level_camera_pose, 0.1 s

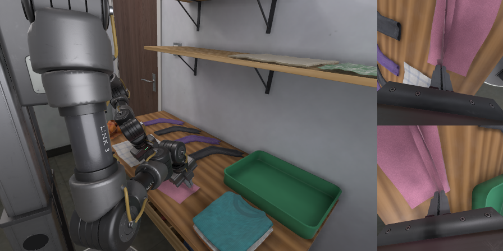R 30 540 628, 33 90 29, 64 -44 63, 2. L -135 535 766, 33 90 29, -64 44 -63, 2. Base. Camera 585, 2 41 91, 100 -5 0
R508635407533590529564456563002 L466634442533590529436544437002 B500500500

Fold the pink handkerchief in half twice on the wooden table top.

R506638405535589531562454563000 L464637439535588531438547437004
